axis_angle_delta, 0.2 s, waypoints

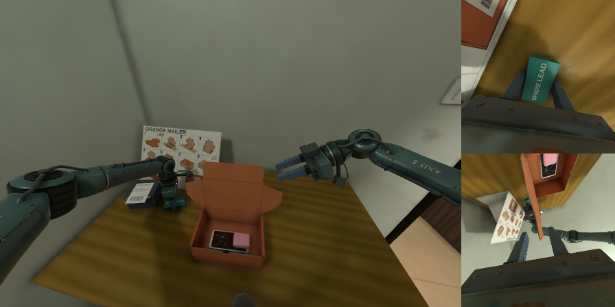R 491 -119 278, 5 86 -50, -100 6 1, 40. L 569 289 16, 0 0 -100, -96 -28 0, 53. Base. Head 4 32. Camera 119 6 568, 85 6 -53, 7 -100 0

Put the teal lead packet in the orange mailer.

right position: 0.0 0.0 0.0
left position: 0.0 0.0 0.0; gripper: 4.5
base: 0.0 0.0 0.0
head: -0.1 0.0
